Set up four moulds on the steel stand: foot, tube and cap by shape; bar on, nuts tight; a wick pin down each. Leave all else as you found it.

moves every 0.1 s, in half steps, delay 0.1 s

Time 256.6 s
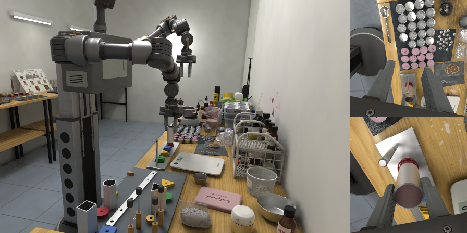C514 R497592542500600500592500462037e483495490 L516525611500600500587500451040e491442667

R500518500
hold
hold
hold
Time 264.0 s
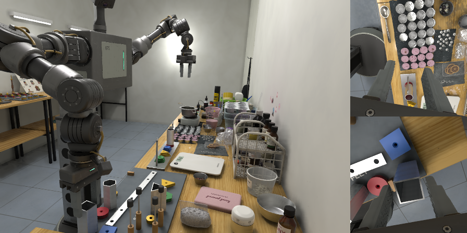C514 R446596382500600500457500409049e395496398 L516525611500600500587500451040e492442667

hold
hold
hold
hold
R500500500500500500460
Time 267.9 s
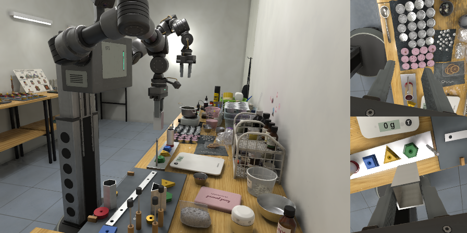C514 R485560503500600499475499403034e470468452 L516525611500600500587500451040e492441667

R537512607501494499500
R531530593
R521560566500496500500
R511586537
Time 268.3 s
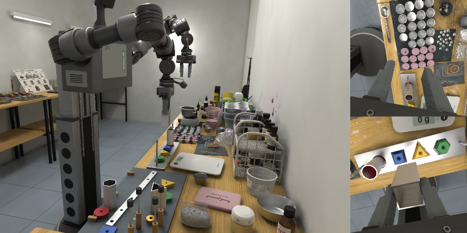C514 R491563521500600500478500402034e477471467 L516525611500600500587500451040e492441667

R504604513
R501600499
R500584497e507560507
R499554499e504534501
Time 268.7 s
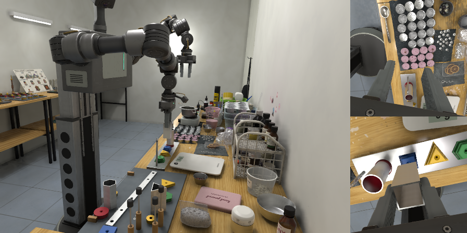C514 R493582526499600500479499402034e481485474 L516525611500600500587500451040e492442667

hold
R499504499
hold
hold
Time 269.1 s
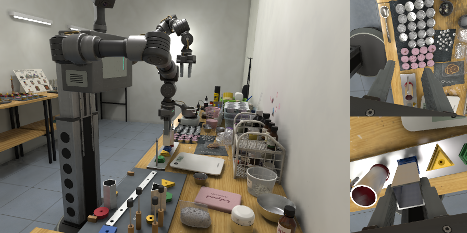C514 R493589526500600500479500402034e481490474 L516525611500600500587500451040e492441667

R500504500
R501510501
R501514501
R500512500
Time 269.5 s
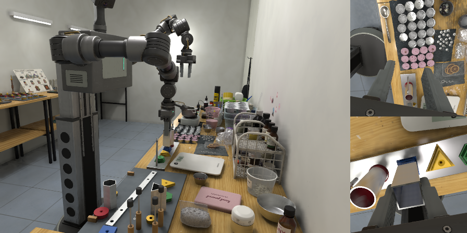C514 R493590526500600500479500402034e482491475 L516525611500600500587500451040e492442667

R500516500
R500518500
hold
hold
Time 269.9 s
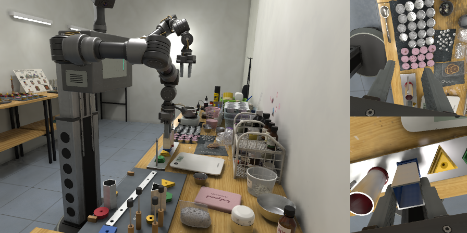C514 R493594526500600500479500402034e482494475 L516525611500600500587500451040e492441667

hold
R499500499500500500510
hold
hold
hold
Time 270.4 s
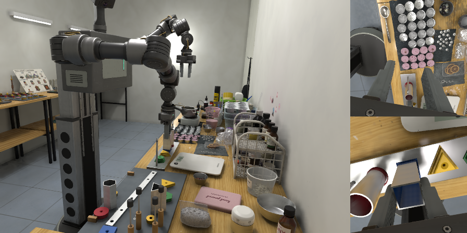C514 R493594526500600500479500402044e482494475 L516525611500600500587500451040e492441667

R500500500
hold
R500490500
R500470500
R500446489
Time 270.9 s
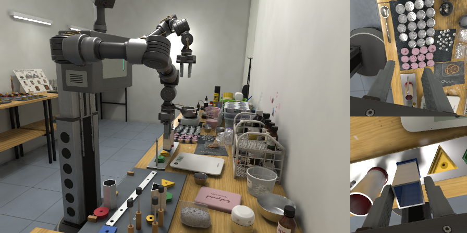C514 R493593526500600500479500402044e482493475 L516525611500600500587500451040e492442667

R499426470500502500500
R496430442500506500500
R496448414500508500500
R494468395500510500500e462466402
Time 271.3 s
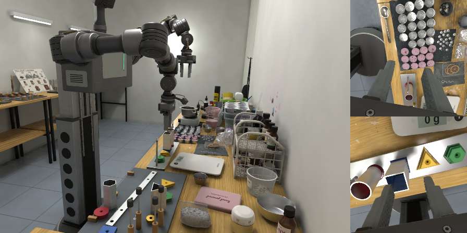C514 R493580518500600500477500403044e479484468 L516525611500600500587500451040e492441667

R494480387500510500500e456474405
R493486385500508500500e450480405
R494488387500508500500
R494490387500510500500
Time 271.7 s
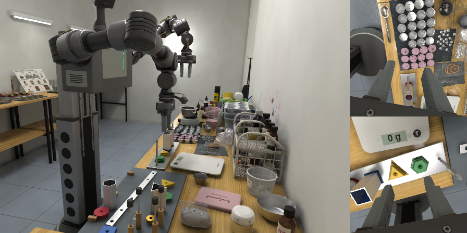C514 R492575493501600500470500405044e468478444 L516525611500600500587500451040e492441667

R496494385499510501500
R496496385499510501500
R494498384500510500500
R493498388500510500500e436496436
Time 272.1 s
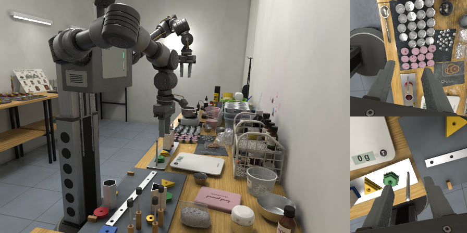C514 R491574472500600500464500407044e459477432 L516525611500600500587500451040e492442667

R494500387500510500500e439498445
R494502387500510500500e442496453
R494504384499510501500e445502456
R494506387499508501500e453508465
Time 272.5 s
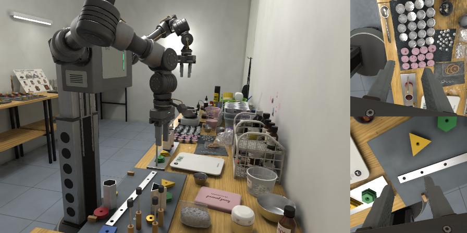C514 R490575449500600501458501409044e446477420 L516525611500600500587500451040e492442667

R494508387499510499500e453506468
R494514387499510499500e458508472
R496514388499510499500
R494520390500508500500e476528482
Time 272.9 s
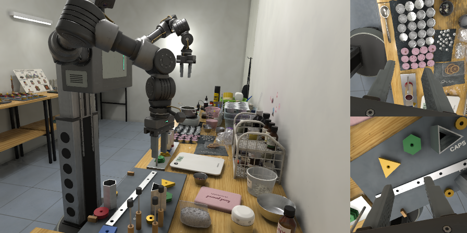C514 R489577426500600500452500412044e437479413 L516525611500600500587500451040e492442667

R496530391500508500500e482536484
R496540414499508501500e494542492
R497546446e504536499
R499538479499502499500
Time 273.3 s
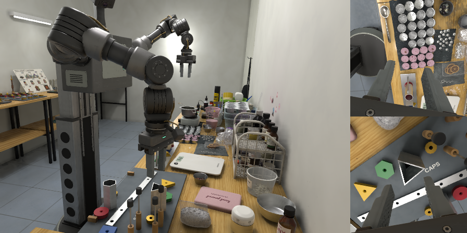C514 R487584406499600500447500415044e434487410 L516525611500600500587500451040e492442667

R500520494
R500504500
hold
hold
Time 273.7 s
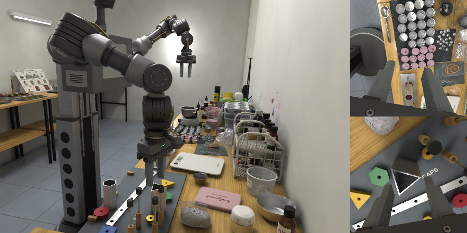C514 R487587405500600500447500415044e434488410 L516525611500600500587500451040e492442667

R500500500500500500513
hold
hold
hold
R500502500
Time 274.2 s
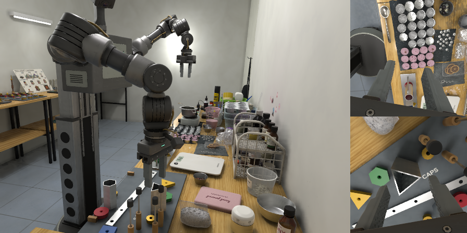C514 R487587405500600500447500415057e433488410 L516525611500600500587500451040e492442667

R501514501
R501528501
R501542501
R500546500
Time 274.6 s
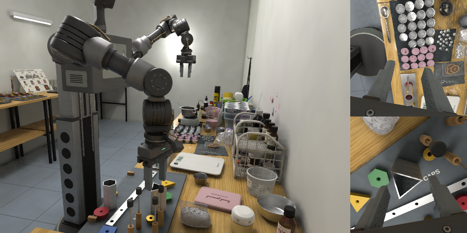C514 R488591406500600500447500415057e434490410 L516525611500600500587500451040e492442667

R500540500
R500528500
R500514500
R499504501
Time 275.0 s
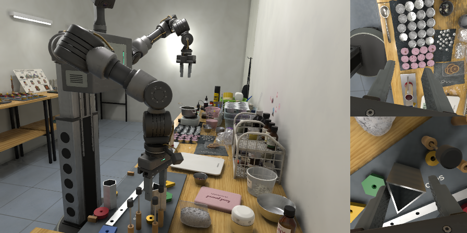C514 R488598405500600500447500415057e436495411 L516525611500600500587500451040e492442667

hold
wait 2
R500500500500500500460
R500500500500500500460
R500500500500500500460
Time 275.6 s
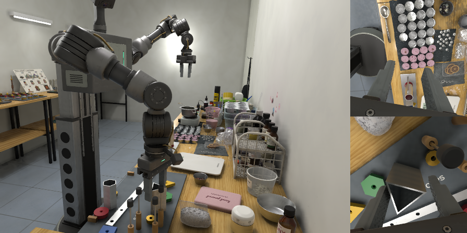C514 R488598406500600500447500415057e436495411 L516525611500600500587500451040e492442667

R500500500499500501460
R500500500499500501490
R500500500500500500490
R499488499500500500490
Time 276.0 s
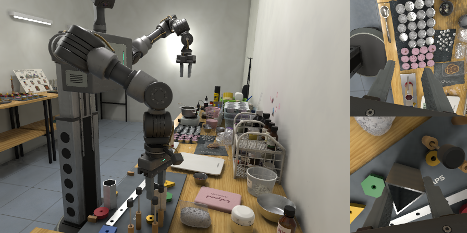C514 R488598406500600500447499415043e436495411 L516525611500600500587500451040e492442667

R499466499
R501438504
R501412513
R500406537500502500500
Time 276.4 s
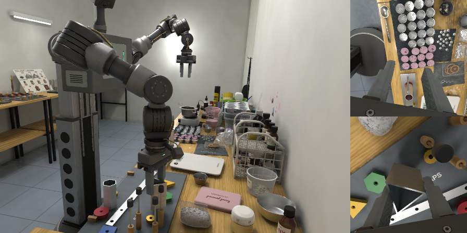C514 R488592406500600500447499415043e435492410 L516525611500600500587500451040e492442667

R500420568500504500500e493448501
R500440593501504501500
R502452603501504501500
R503458607501506501500
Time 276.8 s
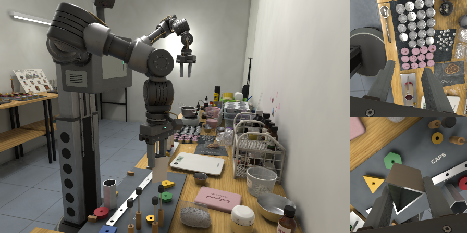C514 R488576417500600499445499417043e433482410 L516525611500600500587500451040e492442667

R502462609
R500466610500504500500
R500468613501504499500e540462534
R500472613503506500500e547452544
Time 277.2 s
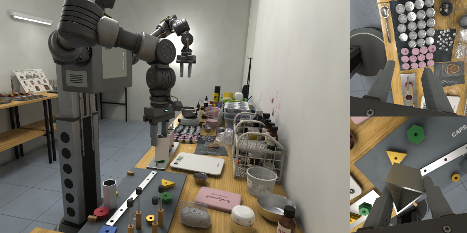C514 R488568439500600499442499418043e438478414 L516525611500600500587500451040e492442667

R500474613501506501500
R502476612501506501500
R502476612
R502480612500504500500
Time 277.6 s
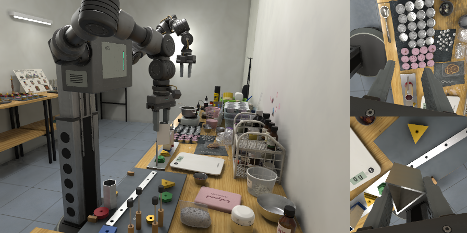C514 R488563462500600499439500421043e448470423 L516525611500600500587500451040e492442667

R500482613500506500500
R500486613e558486572
R500490613503504500500e555486578
R502498615501506499500
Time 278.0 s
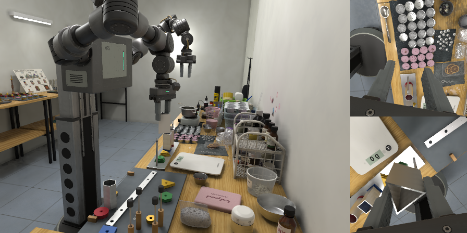C514 R488559484500600499436499423043e460467436 L516525611500600500587500451040e492442667

R502508612
R500536591500504500500
R499574552
R499602518
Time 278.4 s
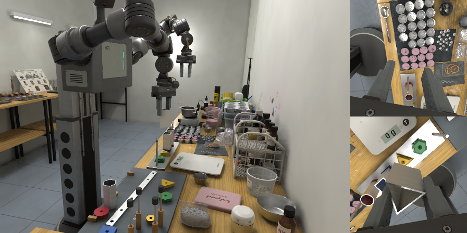C514 R488563508500600499434499425043e473472455 L516525611500600500587500451040e492441667

R500612500
R500602497e514574506
R499578499
R500548500
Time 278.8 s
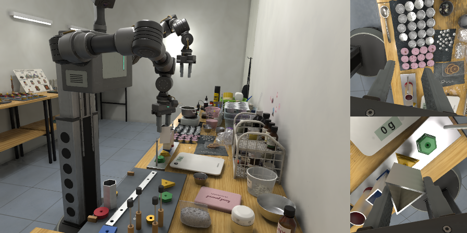C514 R488585508500600500433500425043e476488457 L516525611500600500587500451040e492441667

R500522500
hold
hold
hold
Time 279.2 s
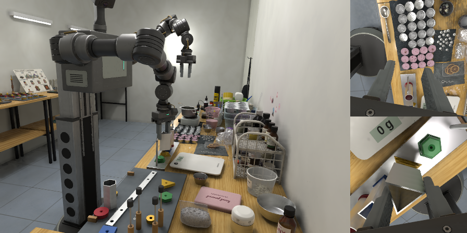C514 R488589509500600500434500425043e476490457 L516525611500600500587500451040e492441667

hold
R499506501
R500512500503500500500
R500516500
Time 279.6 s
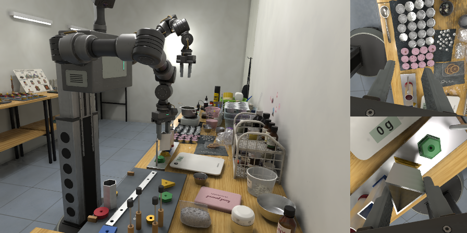C514 R488590509500600500434500425043e476491457 L516525611500600500587500451040e492441667

R499514499
R500516500
R500518500
hold
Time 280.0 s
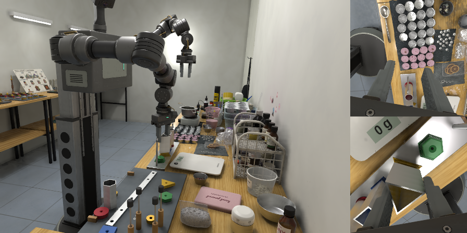C514 R488593508500600501434501425043e476494457 L516525611500600500587500451040e492441667

hold
hold
R500500500500500500510
hold
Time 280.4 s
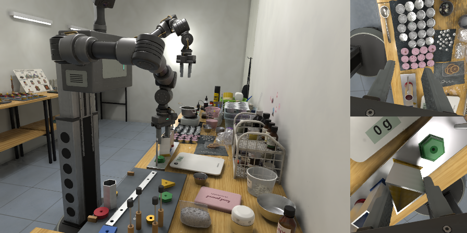C514 R488594508500600501434501425043e476494457 L516525611500600500587500451040e492441667

hold
hold
R500488500
R500466500
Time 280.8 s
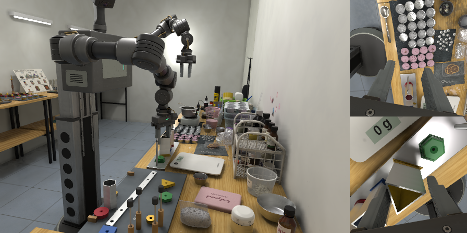C514 R488594508500600501434501425053e476494457 L516525611500600500587500451040e492441667

R496440490
R489418475500496500500
R479420448500492500500
R469444418500488500500e452446427
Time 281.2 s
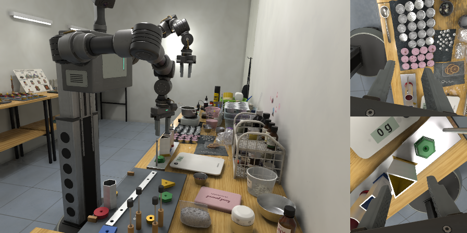C514 R487579504501600501435501424053e473483451 L516525611500600500587500451040e492441667

R460468395499486501500
R459482388499484501500
R459490386500484500500
R459494388500484500500
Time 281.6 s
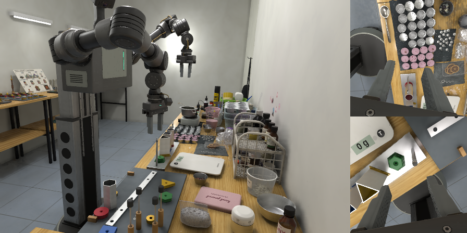C514 R480575485500600500443500418053e463478436 L516525611500600500587500451040e492442667

R457496387499486501500e409494415
R456498388499486501500e404496421
R457502387500484500500e399500431
R457506387500484500500
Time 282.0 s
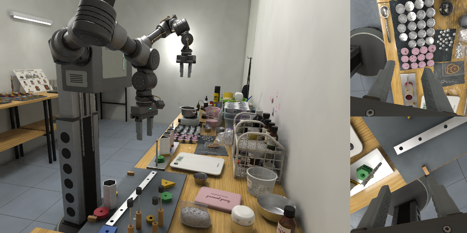C514 R471574462500600501452501412053e444477418 L516525611500600500587500451040e492442667

R457506387499484501500
R459508388499484501500
R459512388497484500500
R459518388499484499500
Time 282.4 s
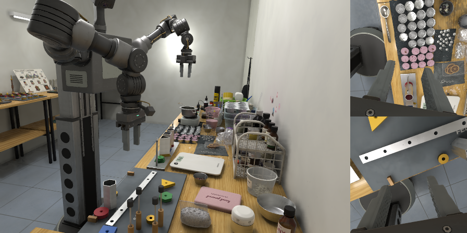C514 R463576439500600501462500407053e423479406 L516525611500600500587500451040e491442667

R459524391500484500500e412518475
R459530391500484500500
R467538408497486500500e441532486
R477544438497492500500e466536492
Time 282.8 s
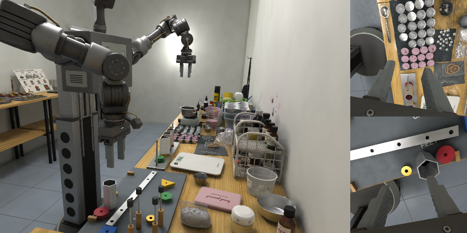C514 R454581417500600501472501404053e405484400 L516525611500600500587500451040e491442667

R487538467
R497518489500498500500
R500504500
hold
